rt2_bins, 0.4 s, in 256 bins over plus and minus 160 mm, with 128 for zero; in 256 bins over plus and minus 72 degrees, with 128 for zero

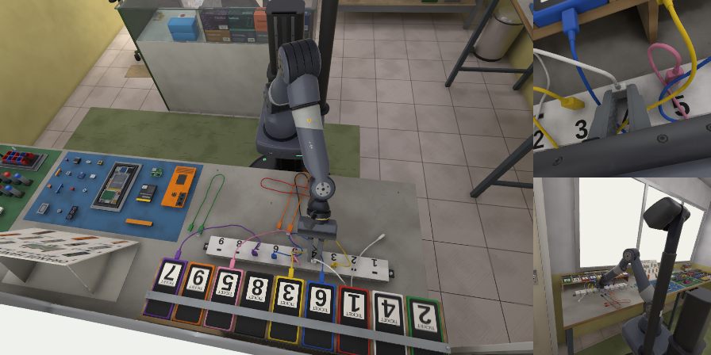R 628 166 46, 72 -1 -69, -2 -100 0, 15. Base. Camera 892 130 908, -52 -14 -84, -14 99 -8

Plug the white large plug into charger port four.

0 128 129 143 128 128 128 255 128 128 128
